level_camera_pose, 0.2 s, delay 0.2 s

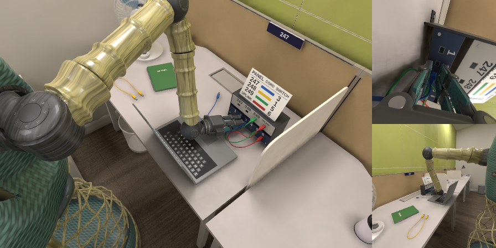R 245 847 696, 93 18 32, 16 -98 7, 20. Base. Camera 895, 1 78 63, 100 -1 0
R561712424593518532516402507020 B500500500

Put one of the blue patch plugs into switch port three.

R555710425592522532520402510020
